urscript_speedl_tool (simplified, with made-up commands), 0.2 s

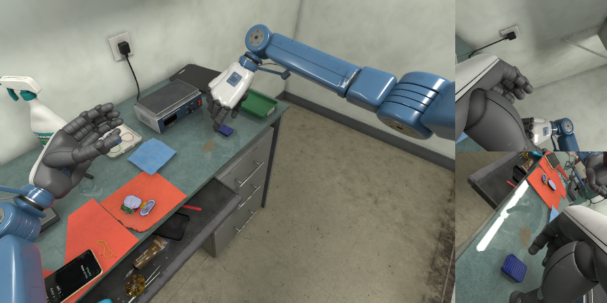R -10 562 684, -20 97 16, -63 0 -78, 49, tips 22 17 177, 22 113 180, 9 61 105, -14 57 93, -31 55 84. L -271 375 443, 86 -29 41, 40 -11 -91, 112, tips 21 0 177, 30 -133 178, 6 -133 178, -18 -134 173, -39 -133 153. Camera 611, 0 72 69, 100 0 0

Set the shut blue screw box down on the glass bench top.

right: speedl(in_tool([-0.037, -0.084, -0.147, 0.00, 0.00, 0.00]), a=5)
right: rq_move(157)
right: set_thumb([0.011, -0.004, 0.002])
right: set_index([0.000, 0.000, 0.000])
right: set_middle([0.000, 0.000, 0.000])
right: set_ring([0.000, 0.000, 0.000])
right: set_little([0.000, 0.000, 0.000])
left: speedl(in_tool([0.000, 0.000, 0.000, 0.00, 0.00, 0.00]), a=5)
left: rq_move(45)
left: set_thumb([0.000, 0.000, 0.000])
left: set_index([0.000, 0.000, 0.000])
left: set_middle([0.000, 0.000, 0.000])
left: set_ring([0.000, 0.000, 0.000])
left: set_little([0.000, 0.000, 0.000])
